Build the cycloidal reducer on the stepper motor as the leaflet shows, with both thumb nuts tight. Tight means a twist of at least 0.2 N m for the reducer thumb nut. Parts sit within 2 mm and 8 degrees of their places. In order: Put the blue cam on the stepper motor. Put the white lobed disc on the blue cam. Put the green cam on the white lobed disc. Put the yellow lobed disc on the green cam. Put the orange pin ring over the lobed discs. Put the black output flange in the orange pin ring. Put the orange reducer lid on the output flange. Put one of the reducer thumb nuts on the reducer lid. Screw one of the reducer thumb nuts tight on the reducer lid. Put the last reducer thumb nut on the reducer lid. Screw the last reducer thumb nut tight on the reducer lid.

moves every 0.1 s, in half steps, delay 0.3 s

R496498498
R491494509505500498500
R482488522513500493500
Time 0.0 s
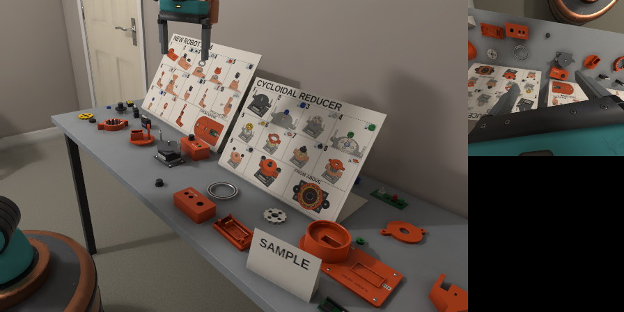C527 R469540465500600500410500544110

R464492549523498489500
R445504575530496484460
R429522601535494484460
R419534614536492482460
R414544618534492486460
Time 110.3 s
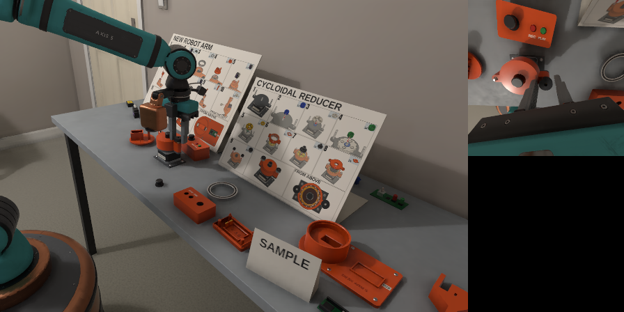C527 R462605477498600499590502456033

R498498499502360501500
R497498501502360501500
R497498501503360499500
R498498499504360500500
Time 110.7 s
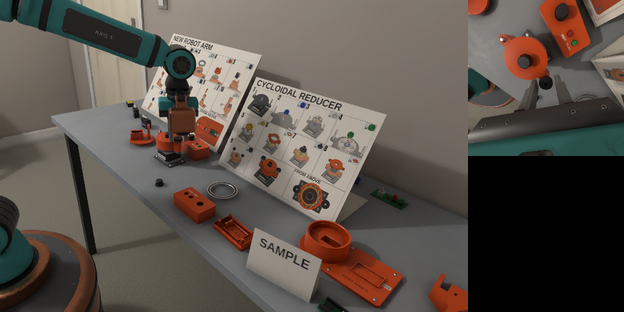C527 R462605477498600499591502541033

R498498499504360500500
R498496499504360502500
R498496499503360499500
R496496498503360499500
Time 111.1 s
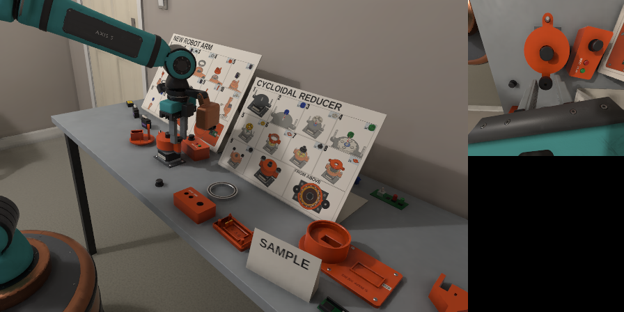C527 R462605478498600499545502589033

R496498498503360499500
R496498498502360501500
R498498499502360501500
R498498499504360502500
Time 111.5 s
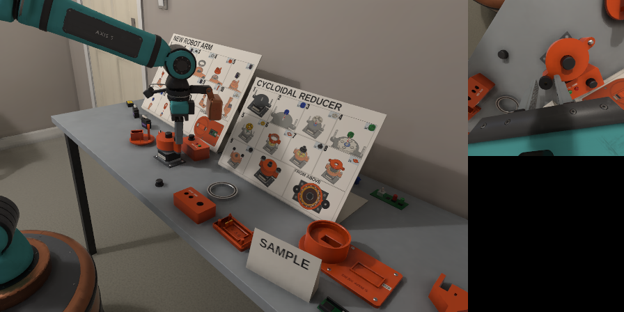C527 R462605478498600499469500595033

R498496499504360502500
R498496499504360502500
R498496499502360501500
R498498499502360501500
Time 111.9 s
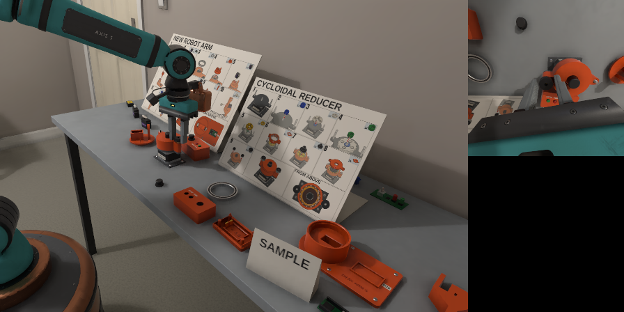C527 R462605477499600499411499545033

R498498499502360501500
R498498499502360501500
R498498499504360502500
R498498499502360501500
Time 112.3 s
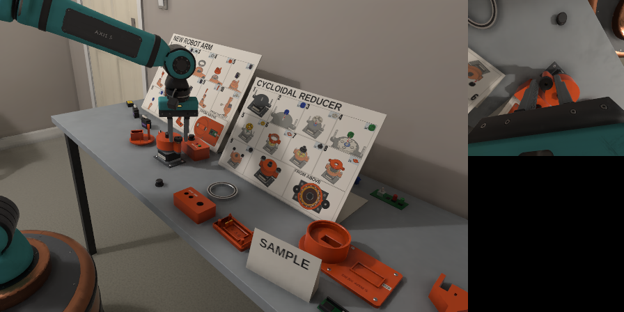C527 R462604477499600499405498470033

R498498499502360501500
R498498499502368501500
R497496501502404501500
R498496499500446500500
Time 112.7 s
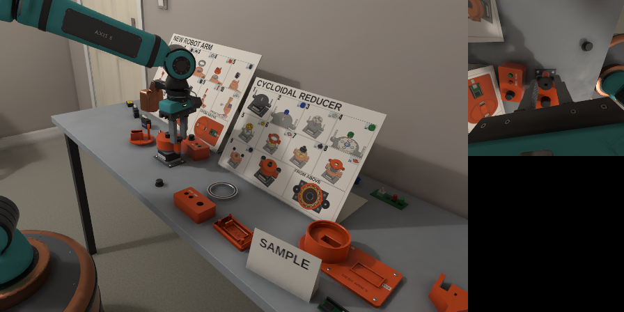C527 R462605477498600500454499411033

hold
R498498499500494500467
hold
hold
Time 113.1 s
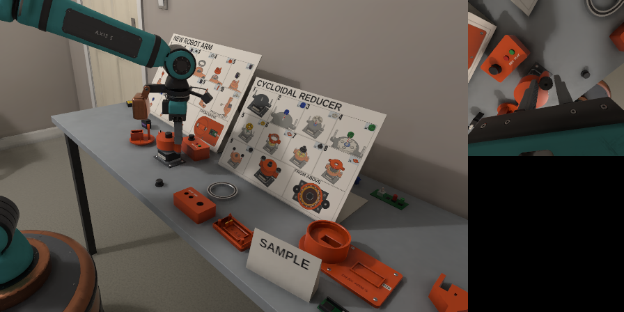C527 R462605477498600500512500401033

hold
R498498499500508500500
R498498499500546500500
R498498499498592499500
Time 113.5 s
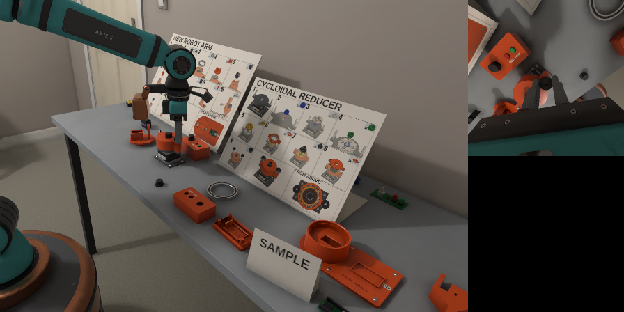C527 R462604477498600499514500401024

R498498499498628499500
R498498499498644499500
R498498499496648498500
R498498499496648498500
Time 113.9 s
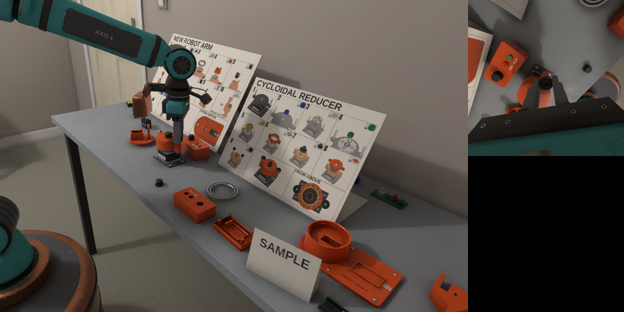C527 R462605477498600499485499401024

R498498499496650498500
R498498499498650499500
R498498499498650499500
R498498499498650499500
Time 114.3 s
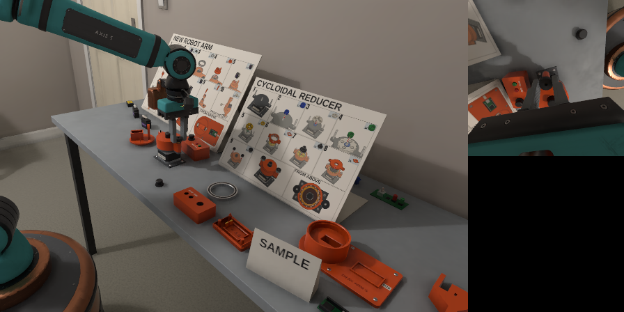C527 R462605477498600499418498443024

R498498499496650498500
R498498499496650498500
R498498499496650498500
R500498500496650498500
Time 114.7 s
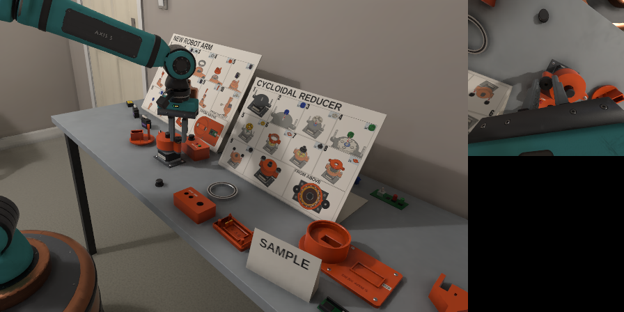C527 R462605477498600500403498523024

R500498500496650498500
R500498500496650498500
R500496500496650498500
R500496500496650498500
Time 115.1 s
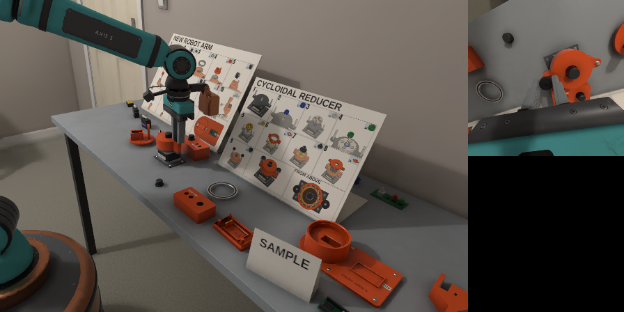C527 R462605477498600500452499587024

R498496499495650497500
R498496499494650499500
R498496499494650499500
R498496499496650500500
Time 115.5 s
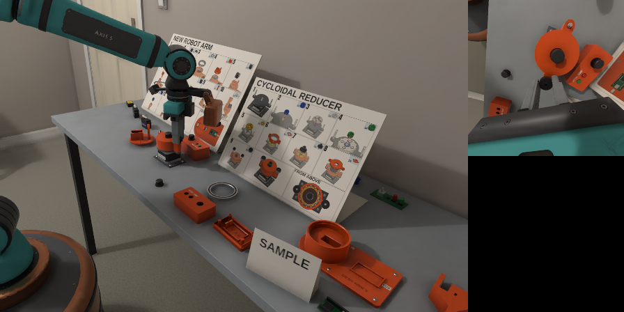C527 R462605478498600501542500591024

R498496499496650500500
R498496499497650501500
R498496499497650501500
R498496499497650501500
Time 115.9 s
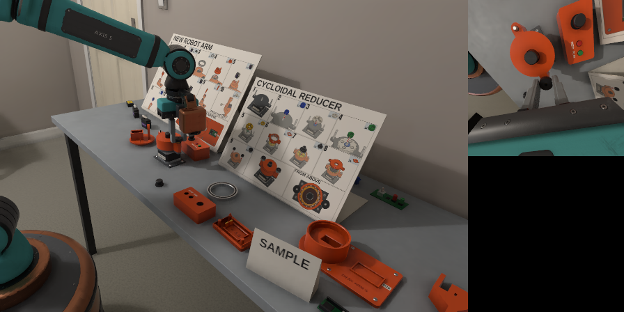C527 R462605478499600500596501530024

R498496499497650501500
R498496499497642501500
R498496499498604499500
R498496499498560499510
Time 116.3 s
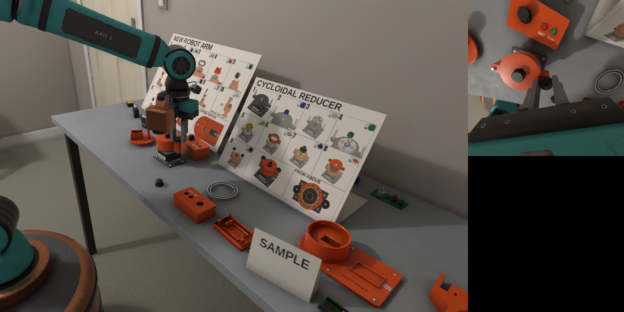C527 R462605478499600500591501458024

R498496499500524500509
R498496499500506500500
hold
hold
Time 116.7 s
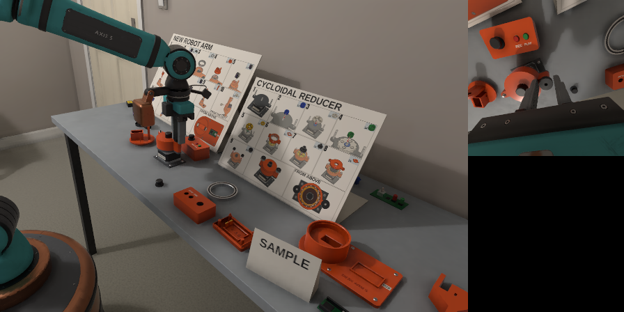C527 R462605478499600499555500417034

hold
R498498499500454500500
R498498499502408501500
R498498499502368501500
R496498498502354501500
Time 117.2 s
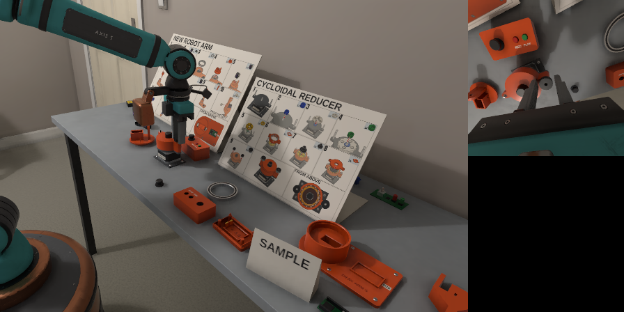C527 R462605477498600500555501416033

R496496498503350499500
R496496498503350499500
R498496499503350499500
R498498499503350499500
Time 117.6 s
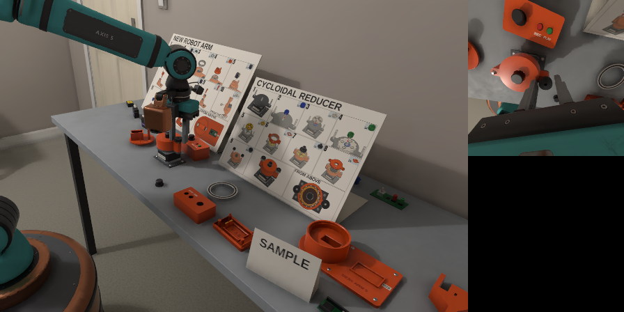C527 R462605477498600499595502470033

R497498501502350501500
R497498501502350501500
R498498499502350501500
R498498499504350500500
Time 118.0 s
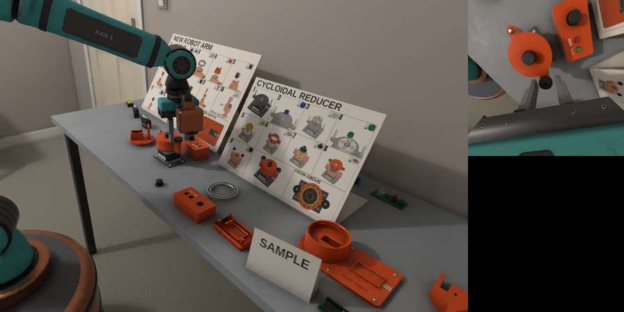C527 R462605477498600499586502551033

R496496498504350500500
R496496498504350500500
R498496499503350499500
R498498499502350501500
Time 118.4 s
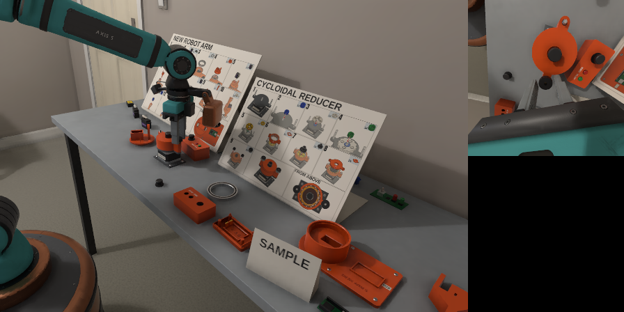C527 R462605478498600499520501598033

R498498499502350501500
R498498499504350502500
R498498499504350502500
R498498499504350502500
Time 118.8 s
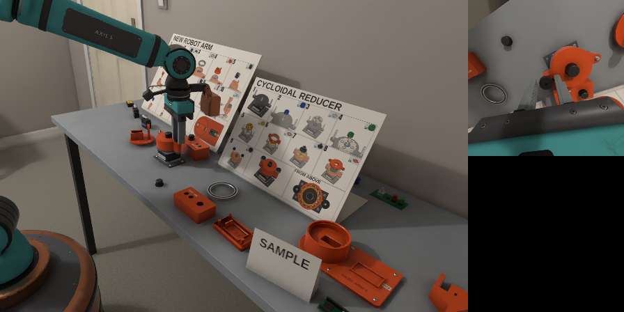C527 R462605477499600499433500574033

R498498499504350502500
R498496499504350502500
R498496499504350502500
R498496499502350501500
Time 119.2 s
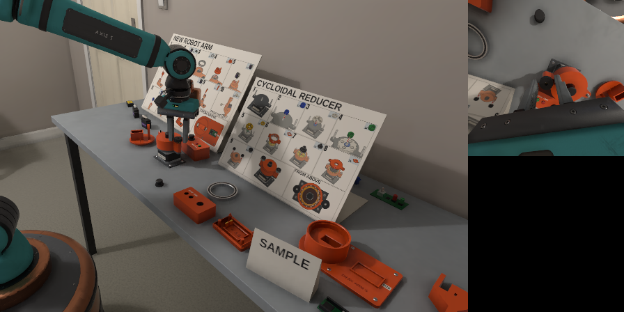C527 R462605477498600499401499510033

R498498499502350501500
R498498499502350501500
R498498499502350501500
R498498499502358501500
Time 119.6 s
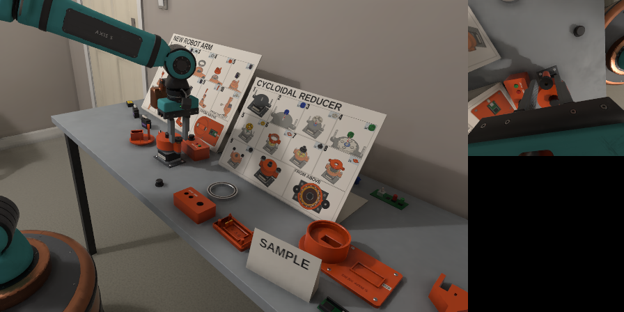C527 R462604477498600499426498433033

R498498499502398501500
R497498501502442501500
hold
R496496498500494500467
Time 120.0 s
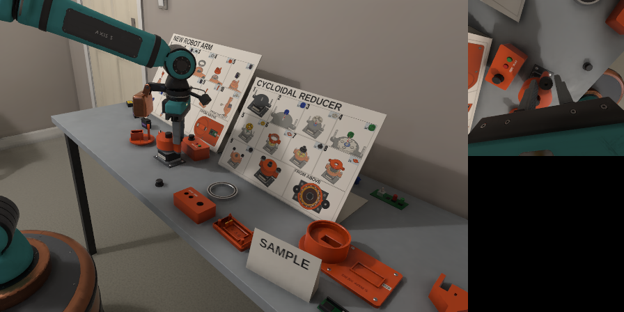C527 R462605477498600499498499400033

R496496498
hold
hold
R498498499500508500500
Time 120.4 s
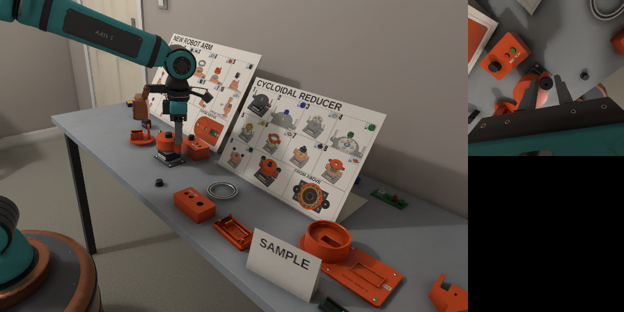C527 R462605477498600499514500401025

R498498499498546499500
R498498499498592499500
R498496499496628498500
R498496499496644498500
R498496499496648498500
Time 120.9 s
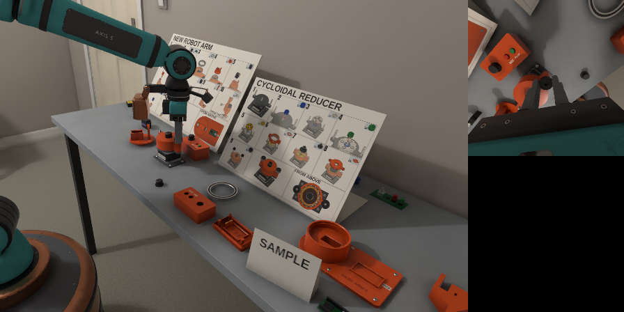C527 R462605477498600500509500400024

R498496499498648499500
R498496499498650499500
R498496499498650499500
R498496499498650499500
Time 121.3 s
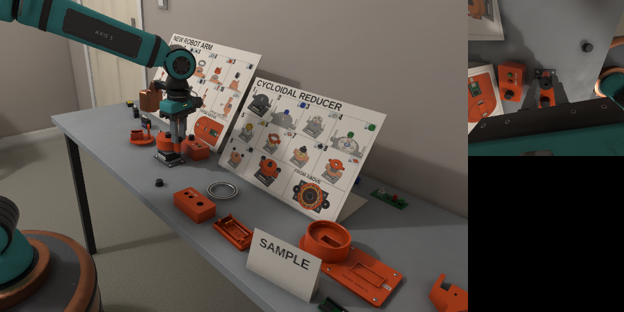C527 R462605477498600499431498427024

R498496499496650498500
R498496499496650498500
R498496499496650498500
R498496499496650498500
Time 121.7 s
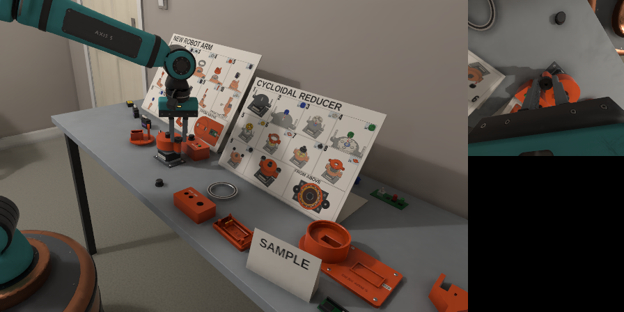C527 R462605477498600500400498492024

R500496500496650498500
R500496500496650498500
R500496500496650498500
R500496500496650498500
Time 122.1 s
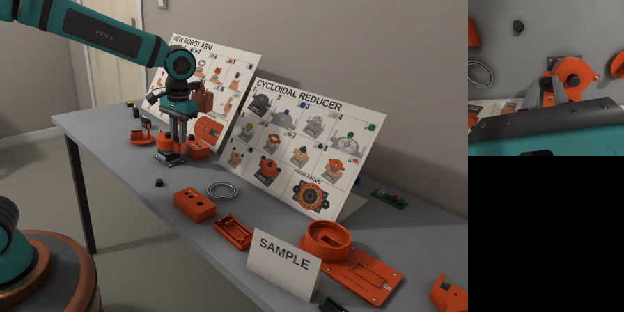C527 R462605477498600500427499568024

R500496500495650497500
R498496499495650497500
R498496499495650497500
R498496499496650498500
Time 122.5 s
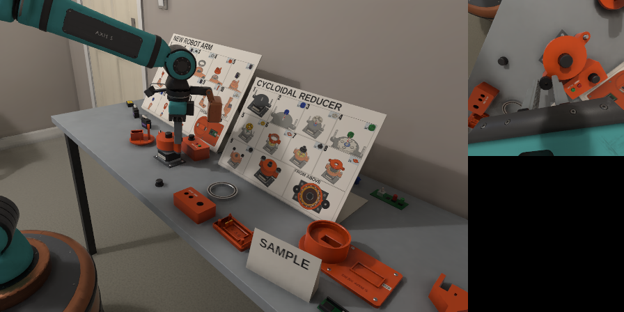C527 R462605477497600500502500600024

R498496499496650500500
R498496499496650500500
R498496499496650500500
R498496499497650501500
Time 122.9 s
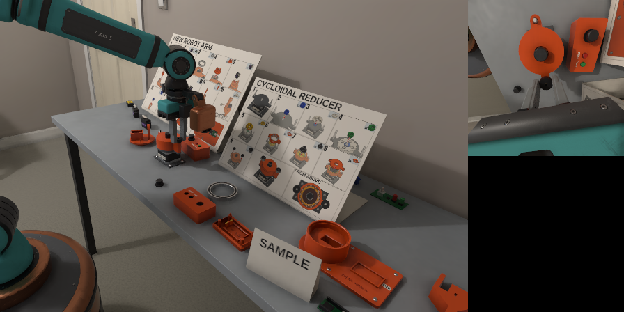C527 R462605478499600500582501558024

R498496499497650501500
R498496499497650501500
R498496499497642501500
R498496499498604499500
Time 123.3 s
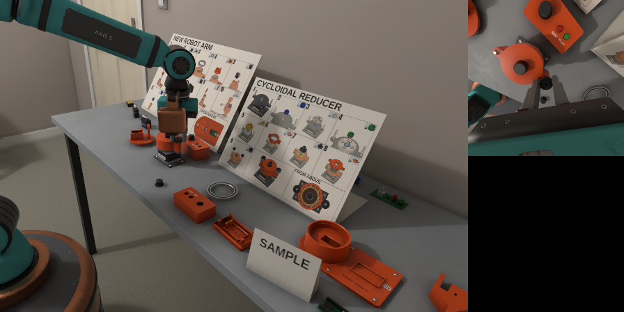C527 R462605478499600499599501488024

R498496499500560500510
R498496499500524500509
hold
hold
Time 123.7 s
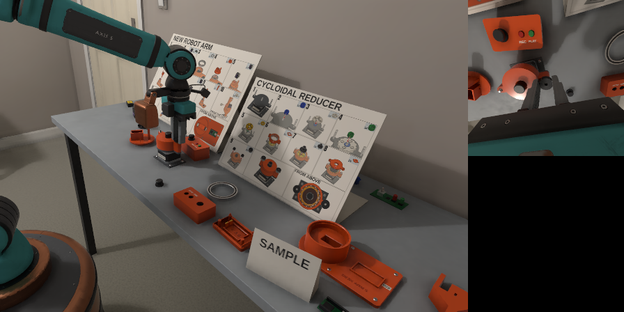C527 R462605478498600499563501422024

hold
hold
R498496499500452500500
R498496499503406499500
R498496499503368499500
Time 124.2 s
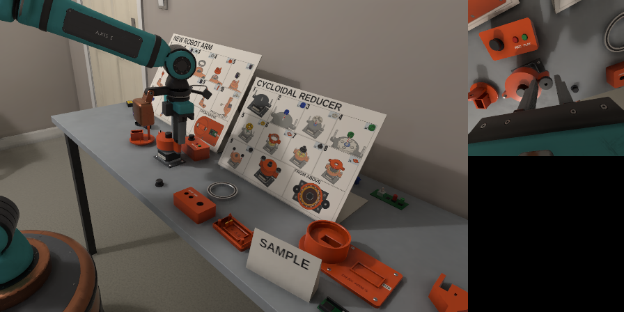C527 R462605477498600500554501416033

R496498498503356499500
R496498498502352501500
R498498499502350501500
R498498499502350501500
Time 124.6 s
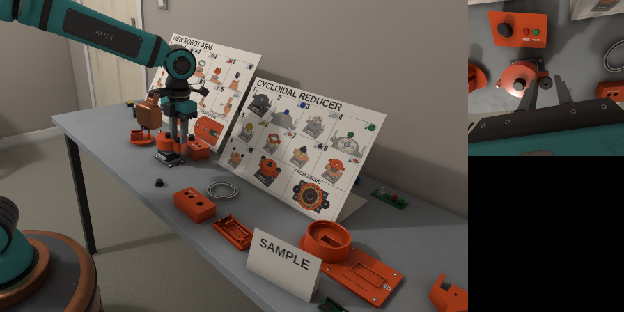C527 R462604477498600500582501442033

R498498499503350499500
R496496500503350499500
R496496500503350499500
R498496499503350499500
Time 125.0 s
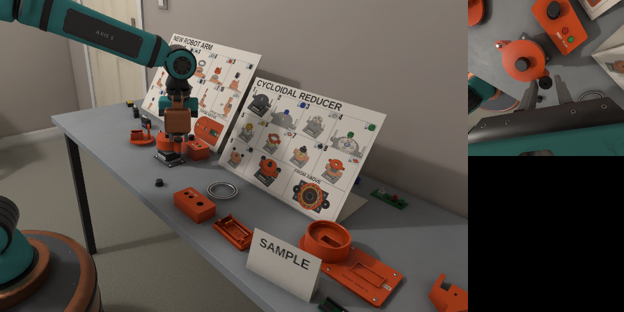C527 R462605477498600499595502531033

R498498499504350500500
R498498499504350502500
R498498499504350502500
R498498499503350499500
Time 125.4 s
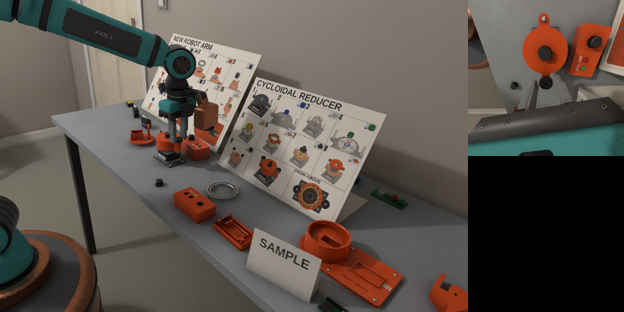C527 R462605477498600499540502591033

R498498499503350499500
R496496498504350500500
R498496499504350502500
R498496499504350502500
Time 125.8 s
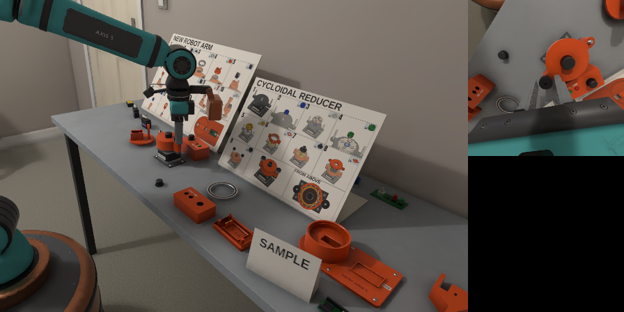C527 R462605478498600499469500595033

R498498499502350501500
R498498499502350501500
R498498499502350501500
R498498499504350502500
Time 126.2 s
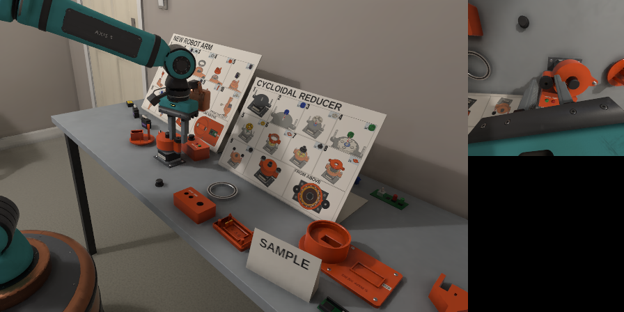C527 R462604477498600499409499541033

R498498499504350502500
R498498499504350502500
R498498499502350501500
R498496499502350501500
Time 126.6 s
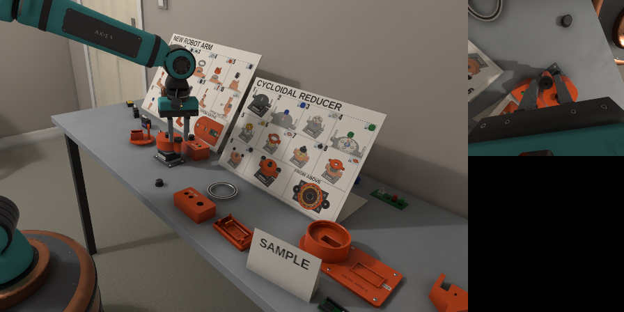C527 R462605477499600499409498459033

R498496499502358501500
R498496499502396501500
hold
R498498499500478500500
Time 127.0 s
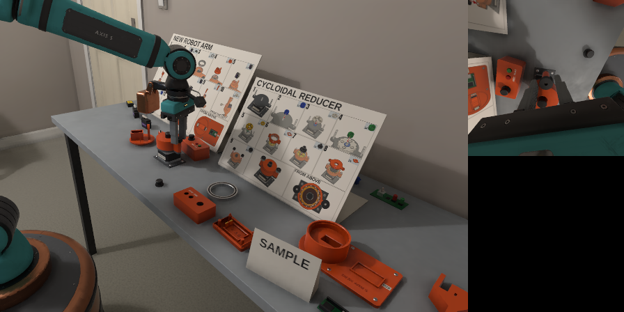C527 R462605477498600500469499405033

R497498501500494500467
hold
hold
hold
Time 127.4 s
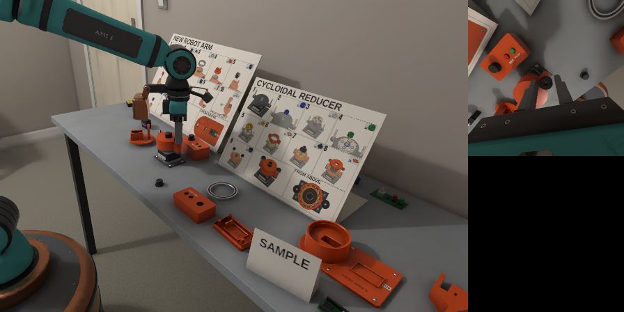C527 R462605477498600500514500401033

R496498498500508500500
R496498498498546499500
R496498498498592499500
R496498498496628498500
R496498498496644498500
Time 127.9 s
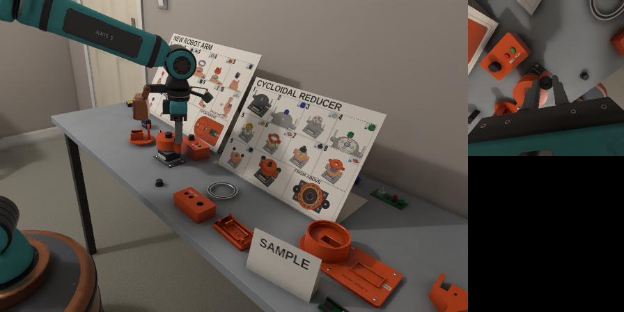C527 R462605477498600500514500401024

R498498499498650499500
R497498501498650499500
R497498501498650499500
R497498501498650499500
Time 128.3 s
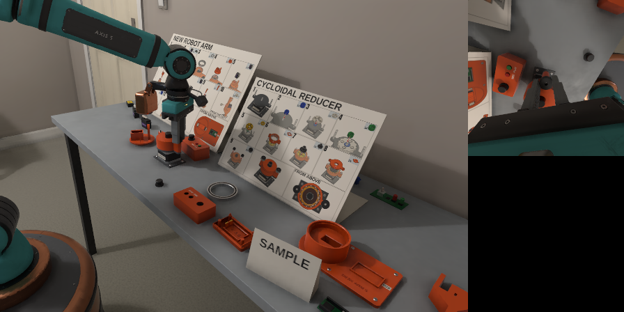C527 R462605477499600499457499410025

R497498501498650499500
R497498501498650499500
R497498501498650499500
R498498499498650499500
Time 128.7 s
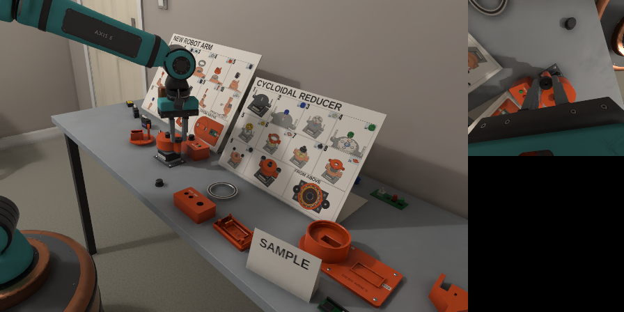C527 R462605477499600499404498471024

R500496500498650499500
R500496500496650498500
R500496500496650498500
R500496500496650498500
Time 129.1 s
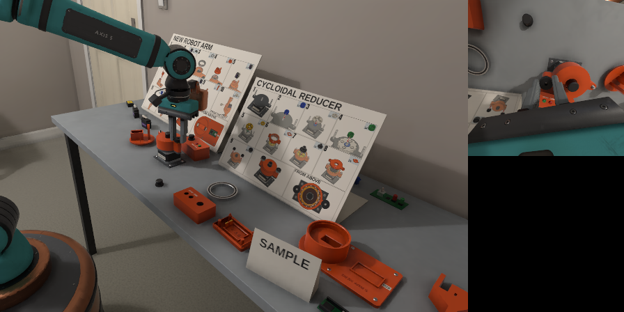C527 R462605477498600500414499551024

R500496500496650498500
R500496500495650497500
R500496500495650497500
R500496500495650497500
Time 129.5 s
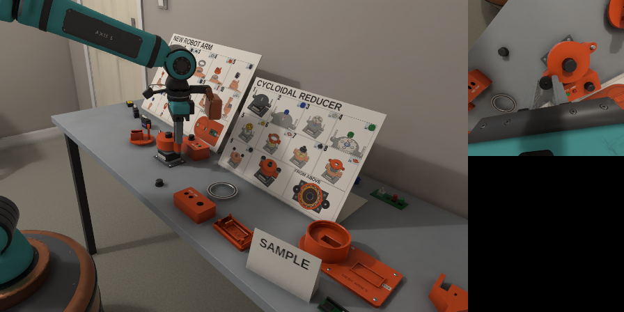C527 R462605477498600500481499598024

R498496499496650500500
R499496497496650500500
R499496497496650500500
R499496497496650500500
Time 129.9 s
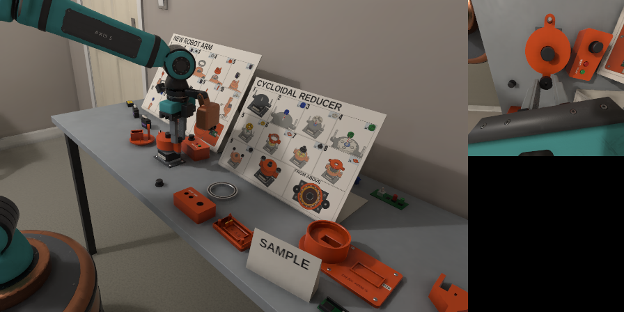C527 R462605478498600500560501580024

R499496497496650500500
R498496499497650501500
R498496499497650501500
R498496499498644499500
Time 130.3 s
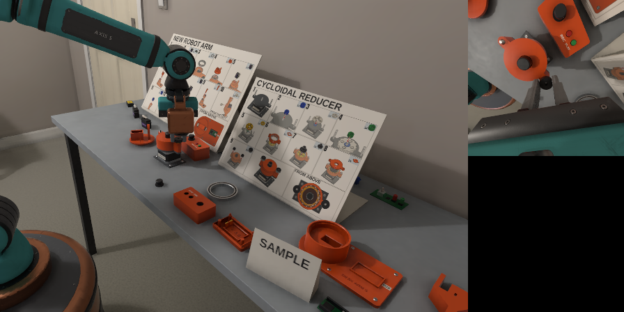C527 R462605478499600500600501499024

R498496499498604499500
R498496499498560499510
R498496499500522500508
R498496499500506500500
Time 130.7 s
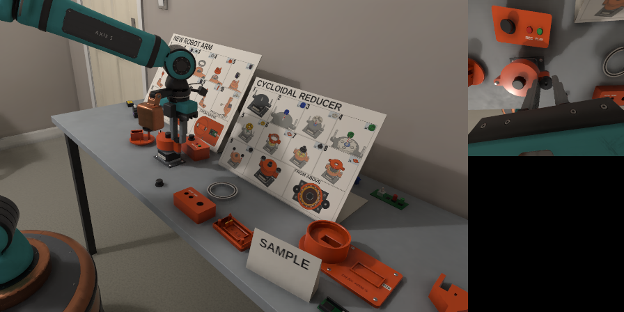C527 R462605478498600500568501426024

hold
hold
hold
R496498498500454500500
